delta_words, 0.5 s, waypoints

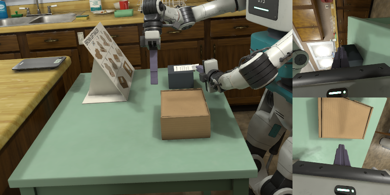R -5 411 1146, -5 93 -37, -5 -38 -92, 0. L 196 477 1449, -20 8 98, 10 99 -6, 0. Base. Camera 557, -3 38 92, 100 8 0

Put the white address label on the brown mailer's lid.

R right 0 L right 6 up 23 tipnear 1 cw 1
